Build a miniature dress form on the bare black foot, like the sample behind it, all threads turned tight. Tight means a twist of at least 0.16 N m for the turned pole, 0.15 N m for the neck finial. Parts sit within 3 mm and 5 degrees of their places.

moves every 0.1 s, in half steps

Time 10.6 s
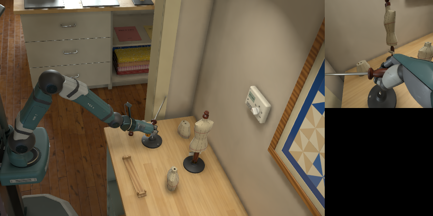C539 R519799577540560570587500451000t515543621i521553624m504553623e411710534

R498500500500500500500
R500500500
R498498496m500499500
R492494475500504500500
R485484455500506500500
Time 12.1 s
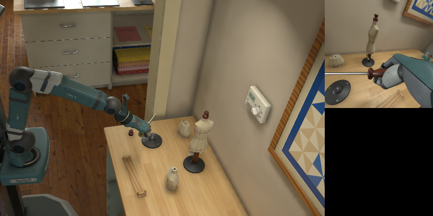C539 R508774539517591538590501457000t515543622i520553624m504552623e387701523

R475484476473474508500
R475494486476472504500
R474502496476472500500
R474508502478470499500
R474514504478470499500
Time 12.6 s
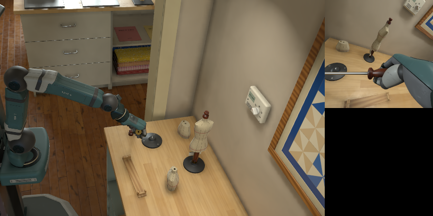C539 R500773535506598518598497482000t515543622i520553624m504552623e382701523

R474522504480472499500
R480540505484478499500
R486552505488484499500
R492548503494490502500
R496534502
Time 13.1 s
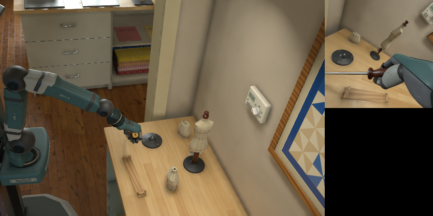C539 R495784535505600505600495501000t515543622i520553624m504552623e382701523

R500518502500500500500
hold
R500498500
hold
R500500498
R509510493494494498500
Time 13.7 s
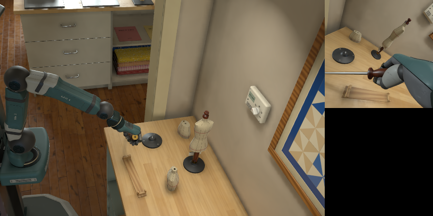C539 R495787535505600505600495501000t515543622i520553624m504552623e383701523

R517522485488488495500
R525532480484486495500
R528534478482482497500
R530534478480480497500
R531536478480480495500t503510496
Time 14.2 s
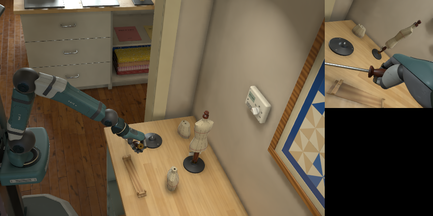C539 R502795529509599490598493517000t515543622i520552624m504552623e392702523

R533536480480480495500
R533536484478478495500
R533536488478478495500m500499500
R533538490478478495500t502507498i500492497
R534540494478478495500t501502499i500497499
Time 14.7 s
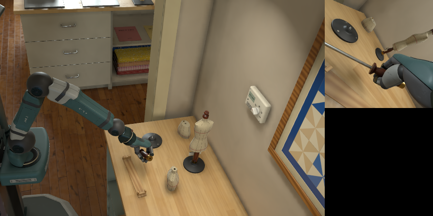C539 R512805524517595473592494538000t515543622i520552624m504552623e405706523

R532540496478478495500t500499500i500501500m500501500
R528536500480478495500t500497500i500503500m500504500
R526532502482480495500t500497500i500504500m500505500
R520528503486484495500
R516526503488488497500
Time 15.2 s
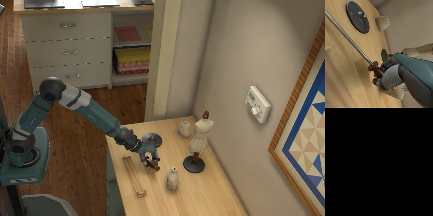C539 R520815524527588461584499555003t515539623i520557624m504556623e415711524

R510524501492492497500i499500500
R506524498
R502524496
R502518496t500493500i500506500m500506500
R500510498t500481501i501514501m500517501
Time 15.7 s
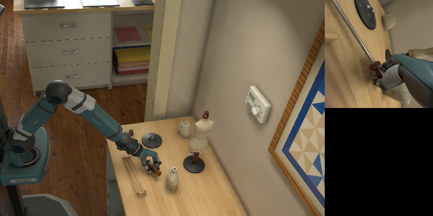C539 R522822523529586459582500558006t515537623i519558624m504559624e420714524

Rt500478501i501514501m500517501
Rt500481500m500516500
R500500500t500494500i501504500m500505500
Rt500502501m500499501
Rt500505501m500496501
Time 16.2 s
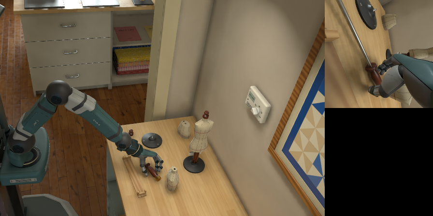C539 R522822523529586459582500558043t515516624i521573625m504577625e420714524

hold
Rm500498500
Rt500501500
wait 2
R496500504498496500500
R493500510496494498500
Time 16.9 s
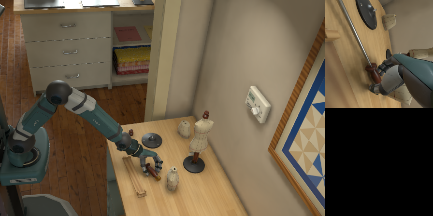C539 R521822523530586458581500559038t515520625i521573625m504573625e420714524

R493500512496494496500
R493500508496494498500
R496500504
hold
Rt500505500i500495500m500495500
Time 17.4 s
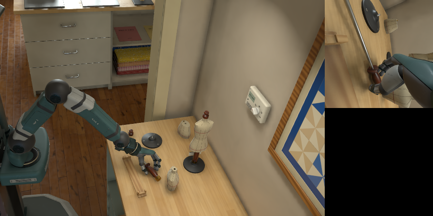C539 R520822525533584457579500562038t515520625i521573625m504573625e419713524

hold
Rt500505500i500495500m500495500
Rt500505500i500495500m500495500
Rt500505500i500495500m500495500
Rt500505500i500495500m500495500
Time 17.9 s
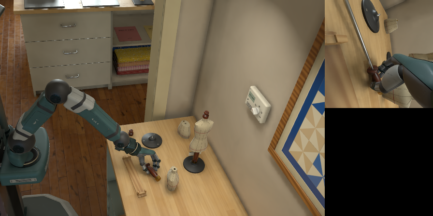C539 R520822525533584457579500562023t515527625i521565626m504565626e419713524

Rt499500500i500499500m500497500
Rt500508498i500495499m500498499
Rt501516495i499491497m500496498
Rt502522492i499487495m500494497
Rt502521493
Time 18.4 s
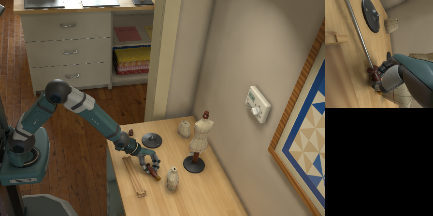C539 R520822525533584457579500562020t515529624i521564625m504564625e419714524

Rt502521493i500486495m500492497
hold
hold
R500486500504504498500
R500470500510510497500
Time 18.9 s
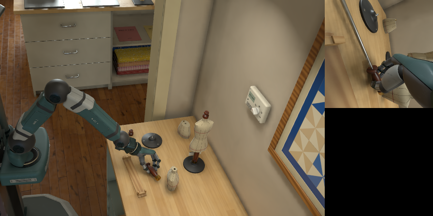C539 R520820525533585459580498560019t516529624i522564625m503564625e419713524

R500460498514514497500
R500454498516516499500
R500458500514514499500
R500464500512512499500
R500474500510510499500
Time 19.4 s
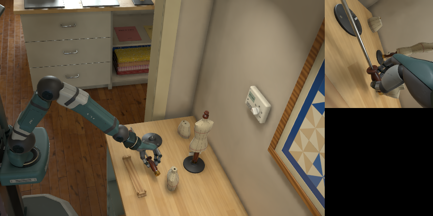C539 R520810525529589466587490548019t516529624i522564625m503564625e412710524

R500482500508506499500
R500490500
hold
R500498500500500500500
hold
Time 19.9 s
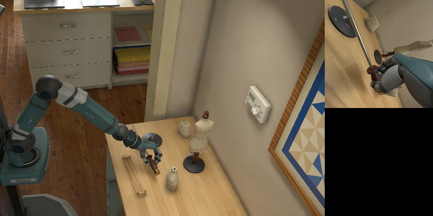C539 R520808525529590468588488546019t516529624i522564625m503564625e411709523

R500498502502502500500
R499494514510508499500
R498490526520514497500
R498488534526518496500
R500488536530518496500
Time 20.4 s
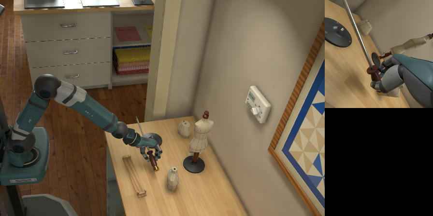C539 R520806531528594480592479534019t516529624i522564625m503564625e410708524

R500488538532520496500
R497486540532518496500
R497486540532518498500
R500488538532518498500
R500488538532518498500
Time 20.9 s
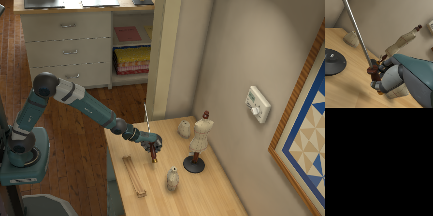C539 R520803542529596504595470509019t516529624i522564625m503564625e408708526

R498488538534516498500
R498488538534516498500
R498490538534516500500
R498490538534516500500
R498490538534514500500
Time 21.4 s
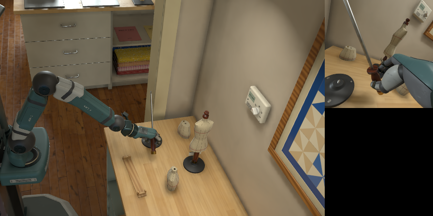C539 R520800554533590529594471484019t516529624i522564625m503564625e407707528

R498490538532514500500
R498490538534514500500
R498490538534514500500
R498490538534514502500
R498490538534512502500
